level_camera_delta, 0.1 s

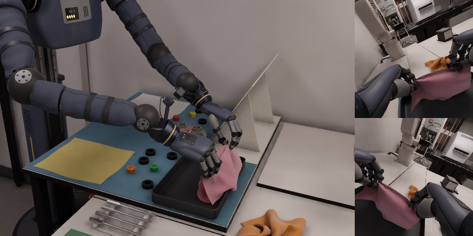R 95 560 919, 36 91 18, 88 -27 -38, 0, tips 13 53 119, 22 47 123, 3 57 126, -13 48 122, -28 50 109. L 149 559 1044, 13 92 -36, -88 27 38, 0, tips 16 -52 122, 21 -70 125, 4 -66 125, -12 -65 122, -28 -67 109. Base. Camera 670, 1 41 91, 100 -2 0

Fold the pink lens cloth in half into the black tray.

R494505502500500500500t506519488i497487492m501489495r500500500l500500500 L495507503500500500499t500497498i500501500m500502499l500500500 B500500500
